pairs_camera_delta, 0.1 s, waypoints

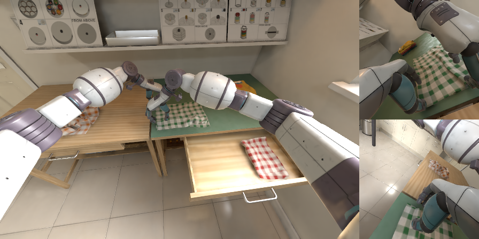R -113 -3 682, 7 69 72, -99 12 -2, 47, tips 21 24 153, 30 92 155, 6 91 155. L -138 -113 789, 9 68 73, -97 22 -8, 47, tips 21 -24 153, 30 -91 154, 6 -92 154. Base. Head -9 46. Camera 1323, 0 -70 -72

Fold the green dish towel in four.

R: position x=+0 y=+10 z=+5 rotation rx=+0.1 ry=+0.7 rz=+0.5 grip=-1 thumb thumb_x=+0 thumb_y=+0 thumb_z=+0 index index_x=+0 index_y=+0 index_z=+0 middle middle_x=+0 middle_y=+0 middle_z=+0 | L: position x=+0 y=+8 z=+8 grip=-1 thumb thumb_x=+0 thumb_y=+0 thumb_z=+0 index index_x=+0 index_y=+0 index_z=+0 middle middle_x=+0 middle_y=+0 middle_z=+0 | base forward=-1 left=+0 turn_left=+0.0 | head pan=-0.1 tilt=+0.0
